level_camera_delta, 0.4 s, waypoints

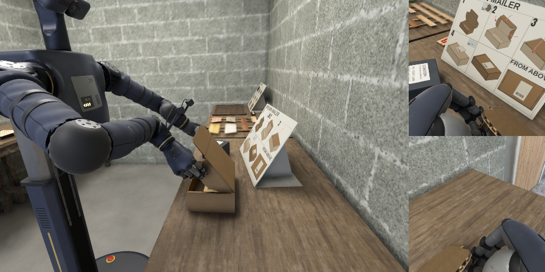R -21 326 635, 54 76 35, 39 14 -91, 0, tips 17 37 125, 21 54 127, 5 50 125, -10 43 56, -22 42 51. L 7 326 862, 45 76 -47, -59 -14 -79, 1, tips 19 -39 125, 25 -57 126, 6 -52 125, -10 -43 55, -22 -42 51. Base. Camera 475, -1 31 95, 100 4 0

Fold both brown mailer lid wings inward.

R483537505496489469499t500507498i500496499m500498499r500500500l501499501 L482537498496510469499t499494498i499504499m500502499r500500500l501500500 B500500499
